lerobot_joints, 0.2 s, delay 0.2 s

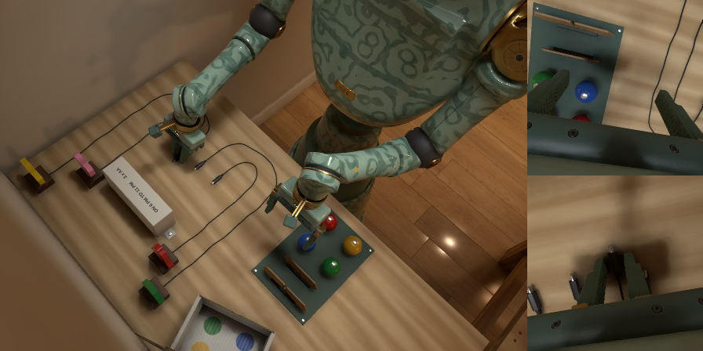R joints 11 8 -9 79 32 -84 31, 448 -251 14, 26 0 -96, 2 -100 0, 24. L joints 11 -4 -20 103 37 -122 61, 423 116 146, 26 0 -96, 0 -100 0, 110. Torso joints 483. Base. Camera 771 270 1126, -36 -26 -90, -71 70 8
{"right_j1.pos": 10.9, "right_j2.pos": 8.1, "right_j3.pos": -8.7, "right_j4.pos": 78.5, "right_j5.pos": 32.0, "right_j6.pos": -84.2, "right_j7.pos": 30.5, "right_grip.pos": 22, "left_j1.pos": 11.0, "left_j2.pos": -3.6, "left_j3.pos": -20.0, "left_j4.pos": 103.2, "left_j5.pos": 36.6, "left_j6.pos": -121.8, "left_j7.pos": 60.9, "left_grip.pos": 100, "t1.pos": 483.3, "forward.pos": 0.0, "left.pos": 0.0, "turn_left.pos": 0.0}

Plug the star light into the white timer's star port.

{"right_j1.pos": 11.0, "right_j2.pos": 8.2, "right_j3.pos": -8.8, "right_j4.pos": 78.1, "right_j5.pos": 31.9, "right_j6.pos": -83.9, "right_j7.pos": 30.4, "right_grip.pos": 0, "left_j1.pos": 11.1, "left_j2.pos": -3.6, "left_j3.pos": -20.1, "left_j4.pos": 103.1, "left_j5.pos": 36.6, "left_j6.pos": -121.8, "left_j7.pos": 60.9, "left_grip.pos": 100, "t1.pos": 483.2, "forward.pos": 0.0, "left.pos": 0.0, "turn_left.pos": 0.0}
